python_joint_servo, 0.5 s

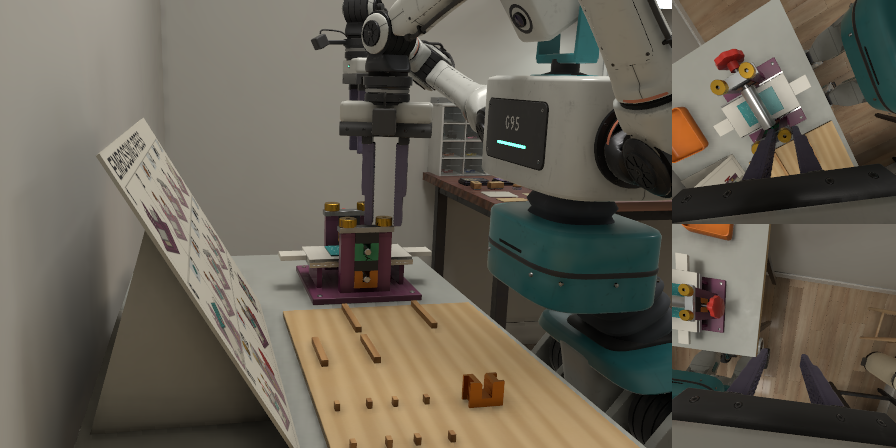R joints 153 70 -119 118 -57 108 -132, 314 -326 991, 0 0 -100, 1 -100 0, 60. L joints 149 8 -127 107 -32 63 133, 353 27 923, 0 0 -100, -94 34 0, 31. Torso joints 219. Base. Camera 602 976 1122, -18 -96 -21, -98 18 2
right.servo_j([2.665, 1.223, -2.070, 2.067, -0.999, 1.883, -2.305])
right.gripper.move(0.060)
left.servo_j([2.602, 0.134, -2.220, 1.861, -0.565, 1.102, 2.327])
left.gripper.move(0.031)
torso.move(0.219)
base.move(0.000, 0.000, 0.000)

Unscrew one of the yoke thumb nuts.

left.servo_j([2.497, 0.201, -2.104, 1.858, -0.702, 1.183, 1.888])
